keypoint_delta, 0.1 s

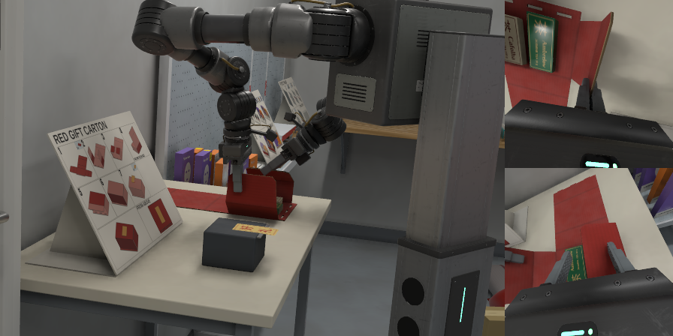R 74 404 2021, -73 68 8, 23 13 97, 66. L -5 418 1844, 9 99 9, -22 11 -97, 2. Base. Camera 506, 1 20 98, 100 -7 0

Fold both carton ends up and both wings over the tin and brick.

R504507506492480483489501479 L500500500501500504499501496 B500500500
